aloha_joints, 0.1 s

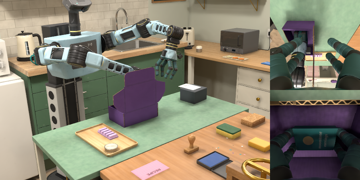R joints 98 5 -118 75 -75 66 169, 488 11 19, 0 0 -100, 23 97 0, 79, tips 19 -47 131, 19 48 131, -19 48 131, -19 -47 131. L joints 113 21 -117 53 -42 84 12, 590 122 220, -8 -33 -94, 97 -23 0, 50, tips 19 33 131, 19 -33 131, -19 -33 131, -19 33 131. Torso joints 646. Base. Camera 1486 -1147 653, -62 72 -31, 76 65 -4
[1.966, 0.361, -2.050, 0.923, -0.740, 1.463, 0.209, 0.45, 0.019, 0.033, 0.131, 0.019, -0.033, 0.131, -0.019, -0.033, 0.131, -0.019, 0.033, 0.131, 1.704, 0.081, -2.058, 1.317, -1.304, 1.154, 2.952, 0.71, 0.019, -0.047, 0.131, 0.019, 0.048, 0.131, -0.019, 0.048, 0.131, -0.019, -0.047, 0.131, 0.646, 0.000, 0.000, 0.000]

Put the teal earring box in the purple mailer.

[1.966, 0.361, -2.051, 0.923, -0.740, 1.463, 0.209, 0.45, 0.019, 0.033, 0.131, 0.019, -0.033, 0.132, -0.019, -0.033, 0.132, -0.019, 0.033, 0.132, 1.708, 0.081, -2.057, 1.322, -1.304, 1.155, 2.956, 0.73, 0.019, -0.049, 0.131, 0.019, 0.050, 0.131, -0.019, 0.050, 0.131, -0.019, -0.049, 0.131, 0.646, 0.000, 0.000, 0.000]
